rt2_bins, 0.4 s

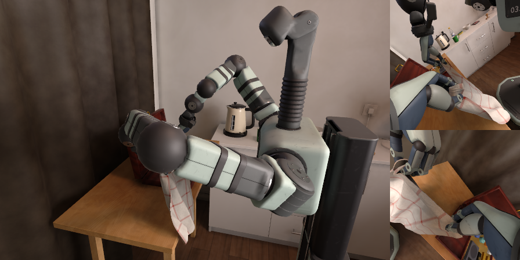R 414 -109 227, -27 0 -96, 96 0 -27, 0, tips 14 35 106, 19 45 106, 4 43 108, -10 38 102. L 420 46 224, -28 0 -96, 0 100 -1, 1, tips 13 -36 102, 18 -49 104, 4 -49 104, -11 -47 102. Base. Camera 147 720 637, 24 -91 -34, -97 -25 1

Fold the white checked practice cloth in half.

0 182 128 84 128 82 128 255 128 128 128 128 128 128 128 128 128 128 128 128 181 128 84 127 83 130 255 128 128 128 128 128 128 128 128 128 128 128 128 128 128 128
